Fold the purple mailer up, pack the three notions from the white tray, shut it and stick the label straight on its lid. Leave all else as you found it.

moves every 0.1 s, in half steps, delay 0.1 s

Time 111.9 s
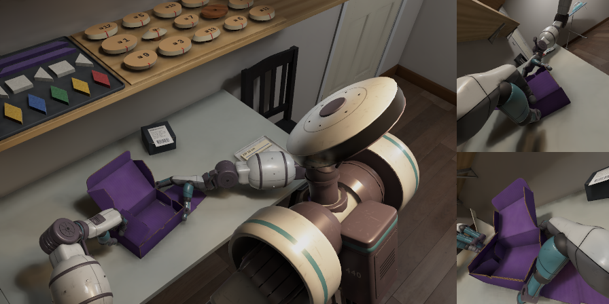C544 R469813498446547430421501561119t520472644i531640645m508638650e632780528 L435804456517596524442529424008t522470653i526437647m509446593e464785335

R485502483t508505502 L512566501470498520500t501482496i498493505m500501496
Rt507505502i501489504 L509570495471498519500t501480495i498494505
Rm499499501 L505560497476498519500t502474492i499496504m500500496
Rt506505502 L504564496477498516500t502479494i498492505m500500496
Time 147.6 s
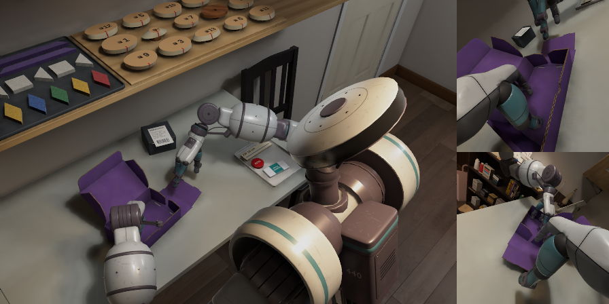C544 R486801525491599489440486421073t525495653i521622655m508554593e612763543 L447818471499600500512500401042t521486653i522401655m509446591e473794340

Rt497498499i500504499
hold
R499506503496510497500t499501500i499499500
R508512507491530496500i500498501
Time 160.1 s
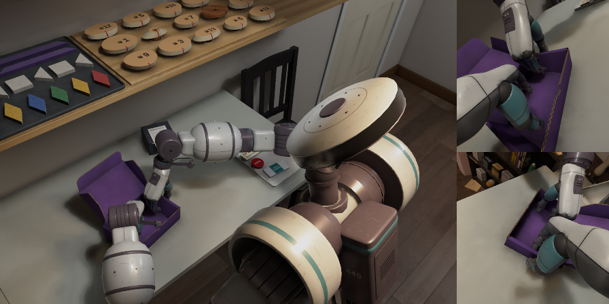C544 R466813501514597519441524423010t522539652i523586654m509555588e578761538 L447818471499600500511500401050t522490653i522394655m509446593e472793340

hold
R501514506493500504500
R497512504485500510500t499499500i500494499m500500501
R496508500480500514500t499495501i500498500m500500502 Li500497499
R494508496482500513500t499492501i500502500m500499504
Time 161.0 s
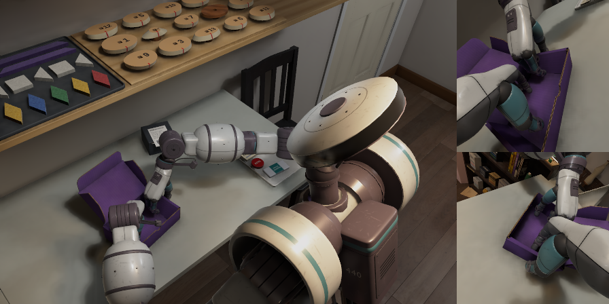C544 R465815500510599513440516422018t521531653i523586655m509554593e580764537 L447818471499600499511499401051t521491653i521394654m509446593e472793340

R501512506511500490500t501505499i500498499m500500499 Li500496500
R503512510t501508499i501494499m500500497 Lt506510500
R504512512i501491499m500500496
R505510511t500506499i501492499 Lt504505500
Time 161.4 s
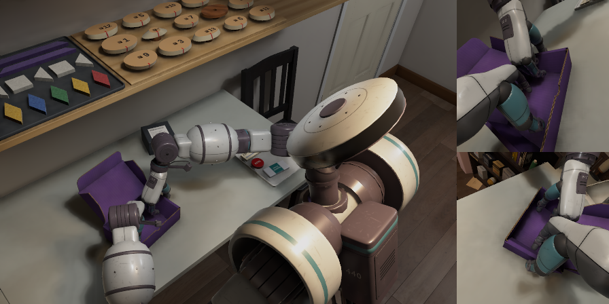C544 R465814500516596522441527424014t522535653i523585654m509554592e575761538 L447818471500600499511500401055t524494653i521393654m509446593e472793340

R505508511t500506498i501491498m500500497 Lt503502500
R505506511t500504499 Lt501499500
R505506513t500501500i501493499 Lt500497501
R505506513498500501500i501492499 Lt499495501i501499501
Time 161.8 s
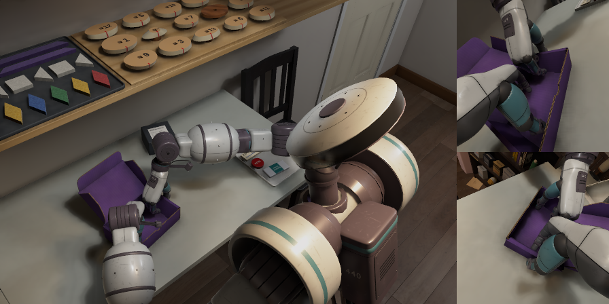C544 R466814500516596521441527424010t521539652i523585655m509554588e576761538 L447819471500600500512500401060t526499653i521392654m509446593e473794340

R505504513 Lt497494501
R504504512496500502500t501502500i501493499m500500501 Lt496493501i501502501
Rt500501499 Lt496491500
Lt495490500i502503500
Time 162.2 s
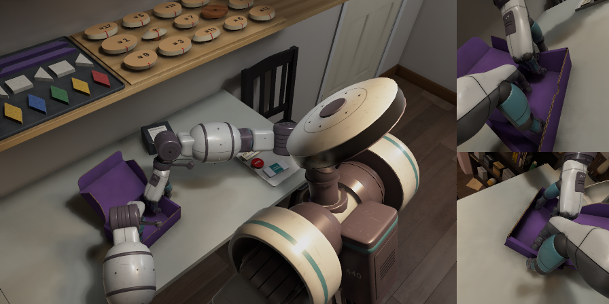C544 R466814501515597520441525423010t522539653i522587655m509554588e578761538 L448818471500600500512500401060t526498653i521390655m509446593e473794340

Lt495489500i502504500
Lt494488500
Lt493486500i502506500
Lt493485500i502507501
Lt492484500
Lt492483500i502509501
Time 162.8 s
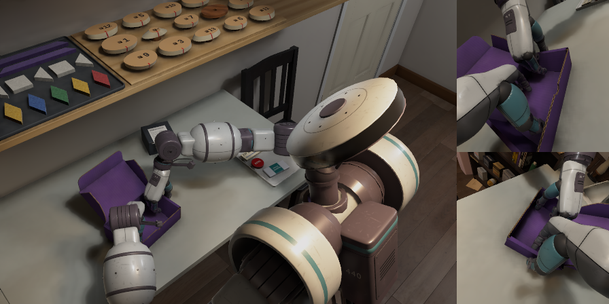C544 R467814501515597520441525423010t522540652i522587655m509555588e578761539 L448819471500600500513500401060t525497653i521389654m509446593e473794340

Lt491481500
Lt491480500i502510501
Lt491479500i502511501
Lt493481499
Lt495483499i501509500
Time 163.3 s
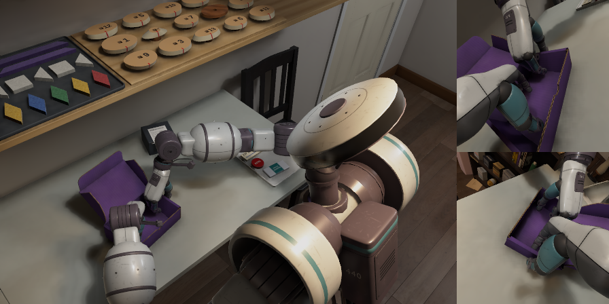C544 R467814501515597520441525423010t522540652i522587655m509555588e578761539 L448818471500600499513499401052t520492653i522392655m509446593e473794340

hold
Lt498488500
Lt500491500
Lt502494501
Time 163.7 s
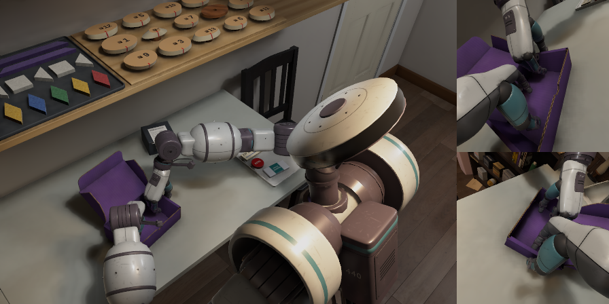C544 R467814501515597520441525423010t522540652i522587655m509555588e578761539 L448818471500600500512500401044t516484652i522394654m509446593e473794340

Lt503496501i501507501
Lt504497501
Lt505498501i501506501
Lt506499501
Lt506501501i500505500
R500506509489502505500 Lt507502501i500504500
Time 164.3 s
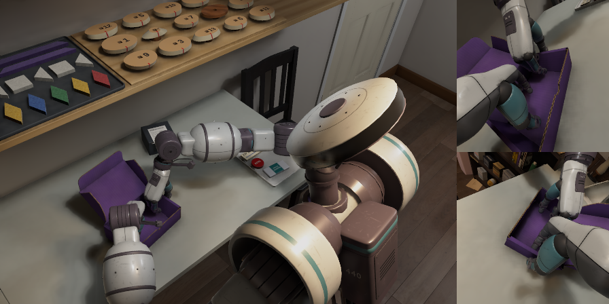C544 R467814501515597520441525423010t522540652i522587655m509555588e578761539 L447818471500600500511500401043t517484653i522396655m509446593e473794340

R496500509469500522500 Lt507503501
R490496507461500529500 Lt508505501i499503500
R488498504480502514500t500498501i500499500m500499501 Lt508506500i499502499
R486500498502502499500t499496501i499503500m500499502 Lt508506500
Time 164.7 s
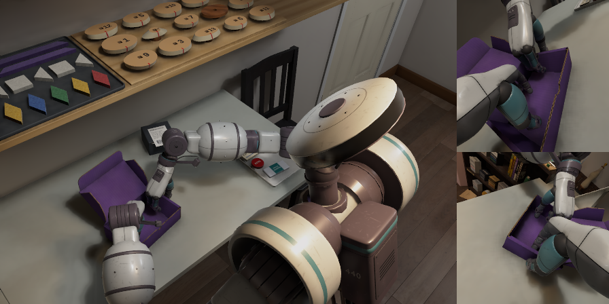C544 R466813501503600504440505421011t522537652i523581654m509556589e585765538 L447818471499600500511500401043t518485653i522396655m509446593e472793340

R485502492508500494500t499491500i499508500m500499503 Lt508507500i500500499
R486502489504500496500t499496500i499504500 Li499499500
R490496494498500501500t499495500i499505500 Lt507507501i499498501
R494494496493500504500t500499500 Lt507508501
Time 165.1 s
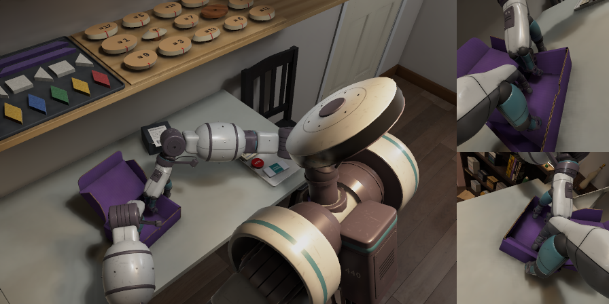C544 R464813500505600507439508421022t521528653i522587654m509554592e582765537 L447818471499600500510500401045t518486652i522397654m509446593e472793340

R494492496490500507500t500496499i499506500 Lt507509501i499497500
R493490495487500509500t500499499i499504500 Li499496500
R495488498480500514500t500497499i499506500 Lt506510501
R498486501472500521500 Lt506511501i498495500
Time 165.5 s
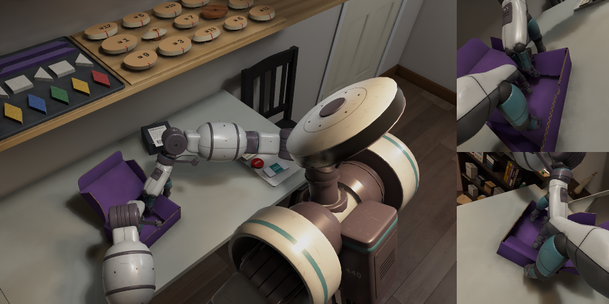C544 R463811498500600500439500421031t521521653i522592655m509554592e584766537 L447818471499600500510500401044t518486652i522397655m509446593e472793340

R499482503466500526500t500498500i499507500 Lt506512501i498494500
R501478506459500530500t501499500
R503478510455500531500t501497500i500505500 Lt506513501i499494500
R506480512455500534500t501499500i501501500e545550464 Lt506514500i499494500
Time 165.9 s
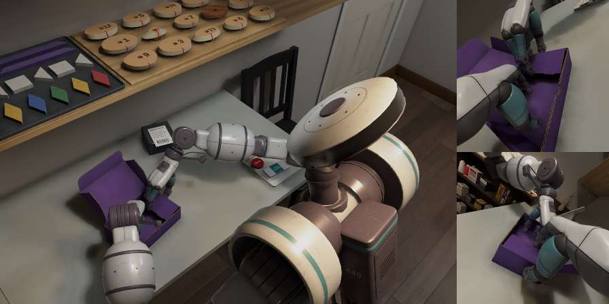C544 R462806498482596477442471424041t521515653i521599655m509554592e594773534 L447818472499600500511500401045t518486653i521395655m509446593e472793340

R507482514453500535500t501497500i501503500
R508484516456500533500 Lt505515500i500496500
R507492514464500527500t500496500i500505500 Lt506516500
R506500513474500520500t500501500i500501500
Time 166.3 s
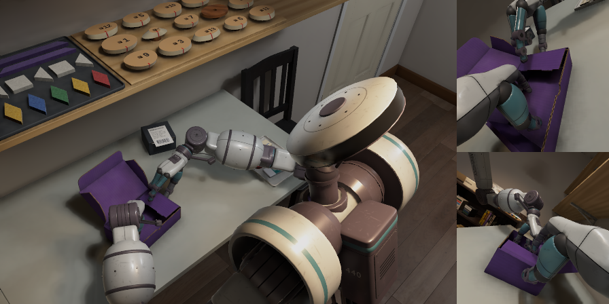C544 R464800500460576449454435439048t522510653i522603655m509554592e602784525 L447818472499600499511499401047t518486653i520393655m509446593e472793341

R502508508485500510500 Lt506517499i501497499
R499514503496498502500t499502500i500497500 Lt505517499
R497516499503498496500t500504500 Lt505518499
R497518499507500492500t500507500i500495500m500500498 Li501498500
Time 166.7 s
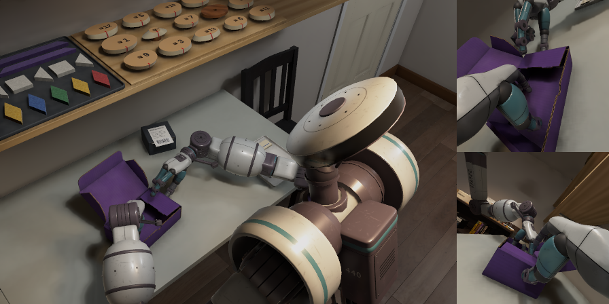C544 R465800501454566441460425448048t522510653i522603655m509554592e603789520 L447818472499600499511499401048t518487653i521392654m509446593e472793341

R496516500509500491500t500507500
R496514500512500492500t500508500i500494500m500500497 Li501499501
R496514500512500492500t500507500i500495500 Lt504510500
R496514502511500490500t500507500i500495500m500500498 Lt503505500i501501501
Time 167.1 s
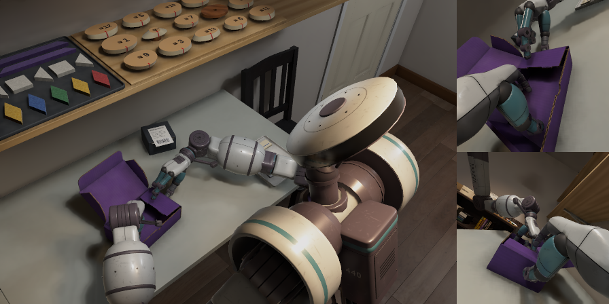C544 R465803501457572445456430443039t522516653i522598655m509554590e602787522 L447819471499600500511500401058t520497652i521391654m509446593e473793340

R495512503509500491500t500506500i500495500 Lt503501500
R495506503506500495500t500506500i500495500e498486514 Lt503497500i502502500
R493502499505500497500t500506499i500495499 Lt504495500i502503500
R493498499505500497500t500506499i501495499 Lt504493501
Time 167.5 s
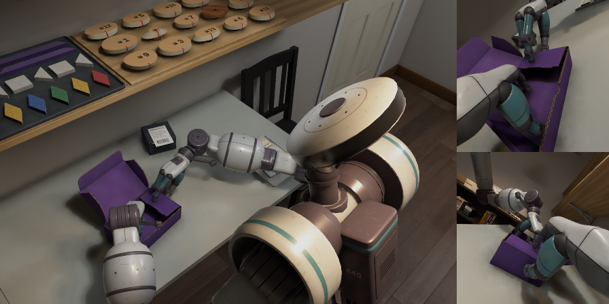C544 R465805502462578450453437438030t522523653i522592655m509554588e602784525 L447819471500600500512500401062t521500652i521390654m509446593e473794340

R494500496508500494500t500506499 Lt503492501i502505501
R495502498514500488500t500505500i500497500 Lt503490501i502507501
R493504495524500481500t500505500i500498500 Lt503488500
R491508491533500472500t500505500i500498500 Lt503486501i502508501
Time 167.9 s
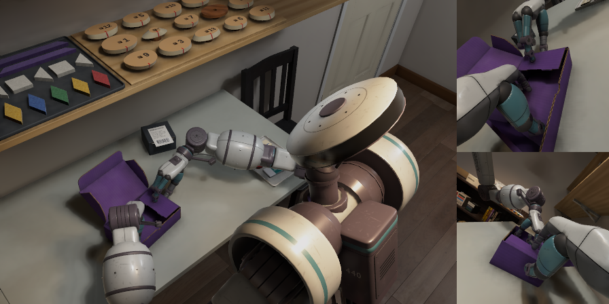C544 R465804501465583456450444434024t521526653i523587654m509554588e602782528 L447819471500600500512500401062t522500652i521389654m509446593e473793340

R491514491540500469500t500505500i500497500 Lt503485500i502509501
R492520493540500469500t501505500 Lt503484500i502510501
R496526496536500473500t501505500i500497500 Lt503482500i502511501
R496526497530500476500t501505500i500497500 Lt503481500i502512501
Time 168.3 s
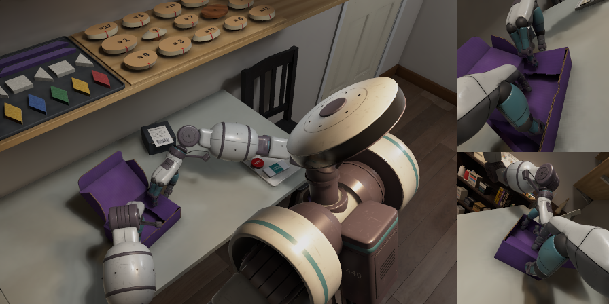C544 R464807500484597480441475423020t521529653i523585654m509554588e595771536 L447819471500600500512500401061t522498653i521388654m509446593e473793340

R498522501526500480500t501505499i501496499e465470515 Lt503481500i502513501
R499518503522500482500t501504499i501496499 Lt502482501i502513501
R500520504521500483500t500505499i500495499 Lt502483501
R500518504520500486500
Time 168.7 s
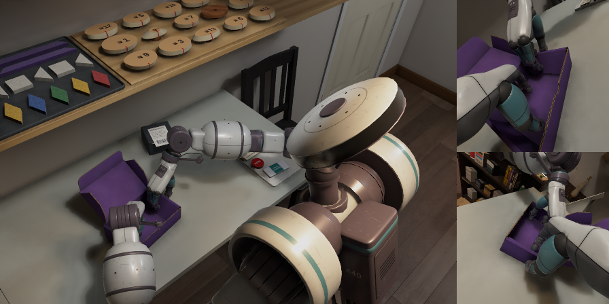C544 R465811501499600500439499421013t522534652i523581653m509554588e588765539 L447818471500600500512500401052t523491653i522393655m509446593e473793340

R500516504520500486500t500503500i500497500m500500499 Lt501487500
R500514504518500487500t500502500 Li501508500
R499514507514500488500 Lt501491500
R500512509511500490500t500499500i500498500 Lt501494500i500505499
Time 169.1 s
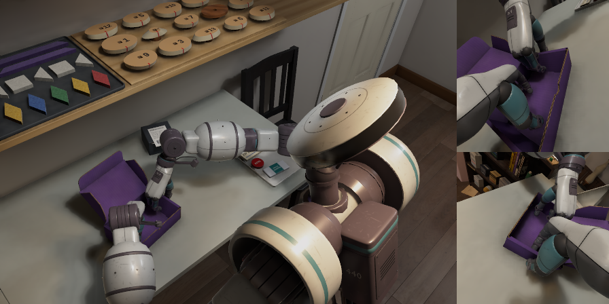C544 R466813501509599514440516422009t522538652i523581654m509554588e582762539 L448818471500600500511500401043t523484653i523397655m509446593e473793340

R503514510507500492500m500500501 Lt501496500
R501514511505500493500 Lt501497501i500502500
Rt500501500 Lt501499501i499500500
R501512511t500501500 Lt501500501
